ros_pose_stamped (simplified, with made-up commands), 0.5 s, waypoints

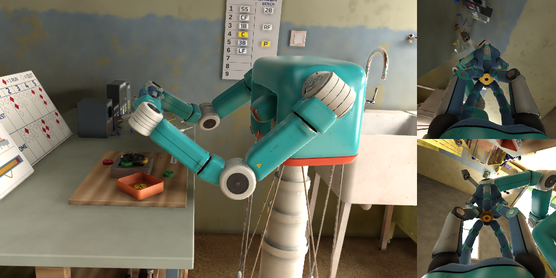R 503 -34 216, 1 100 1, -94 0 34, 24, tips 0 -19 123, 19 0 123, 0 19 123, -18 0 123. L 503 -15 214, 0 -100 0, 90 0 43, 18, tips 0 16 123, 16 0 123, 0 -15 123, -16 0 123. Base. Camera 457 1114 431, -13 -95 -28, -99 12 5
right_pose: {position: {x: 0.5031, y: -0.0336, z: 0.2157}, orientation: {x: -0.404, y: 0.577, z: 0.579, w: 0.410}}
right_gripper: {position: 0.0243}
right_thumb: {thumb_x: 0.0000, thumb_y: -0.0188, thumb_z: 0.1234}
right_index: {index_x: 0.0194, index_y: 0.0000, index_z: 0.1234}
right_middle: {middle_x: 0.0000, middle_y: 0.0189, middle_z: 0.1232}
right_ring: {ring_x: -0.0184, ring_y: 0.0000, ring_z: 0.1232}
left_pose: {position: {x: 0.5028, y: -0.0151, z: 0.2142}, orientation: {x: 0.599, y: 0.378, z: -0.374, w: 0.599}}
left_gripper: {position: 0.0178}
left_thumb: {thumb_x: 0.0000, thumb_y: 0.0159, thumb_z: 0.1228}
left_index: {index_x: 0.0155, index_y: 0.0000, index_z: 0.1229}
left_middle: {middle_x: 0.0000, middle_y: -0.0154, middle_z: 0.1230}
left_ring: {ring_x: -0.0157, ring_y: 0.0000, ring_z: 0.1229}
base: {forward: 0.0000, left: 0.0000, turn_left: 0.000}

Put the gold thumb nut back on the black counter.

right_pose: {position: {x: 0.5024, y: -0.0575, z: 0.2147}, orientation: {x: -0.405, y: 0.577, z: 0.579, w: 0.410}}
right_gripper: {position: 0.0347}
right_thumb: {thumb_x: 0.0000, thumb_y: -0.0234, thumb_z: 0.1235}
right_index: {index_x: 0.0240, index_y: 0.0000, index_z: 0.1235}
right_middle: {middle_x: 0.0000, middle_y: 0.0244, middle_z: 0.1232}
right_ring: {ring_x: -0.0238, ring_y: 0.0000, ring_z: 0.1232}
left_pose: {position: {x: 0.5036, y: -0.0133, z: 0.2139}, orientation: {x: 0.606, y: 0.398, z: -0.366, w: 0.583}}
left_gripper: {position: 0.0030}
left_thumb: {thumb_x: 0.0000, thumb_y: 0.0052, thumb_z: 0.1171}
left_index: {index_x: -0.0006, index_y: 0.0000, index_z: 0.1142}
left_middle: {middle_x: 0.0000, middle_y: 0.0008, middle_z: 0.1142}
left_ring: {ring_x: 0.0005, ring_y: 0.0000, ring_z: 0.1142}
